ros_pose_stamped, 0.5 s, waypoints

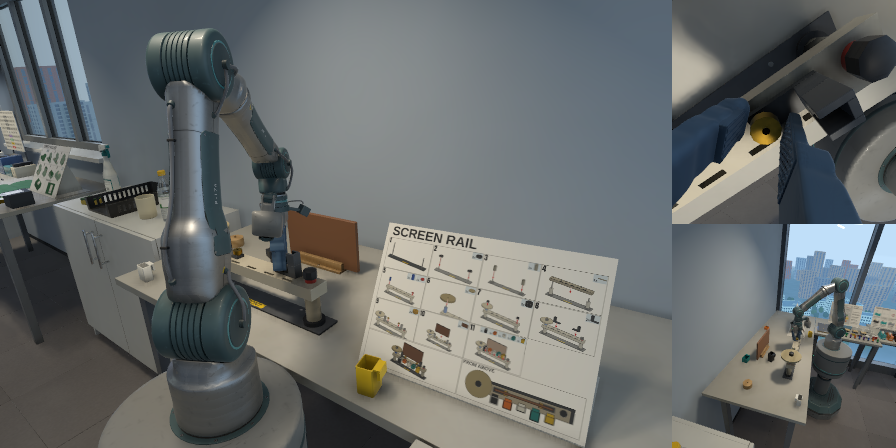R 302 241 140, -12 -15 -98, -57 -80 19, 32. Base. Camera -145 -645 588, 54 77 -34, 80 -59 -7
pose: {position: {x: 0.3022, y: 0.2410, z: 0.1396}, orientation: {x: 0.948, y: -0.304, z: -0.034, w: 0.092}}
gripper: {position: 0.0320}
base: {forward: 0.0000, left: 0.0000, turn_left: 0.000}

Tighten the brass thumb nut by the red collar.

pose: {position: {x: 0.3174, y: 0.2413, z: 0.1401}, orientation: {x: 0.966, y: 0.240, z: 0.022, w: 0.097}}
gripper: {position: 0.0140}
base: {forward: 0.0000, left: -0.0002, turn_left: 0.000}
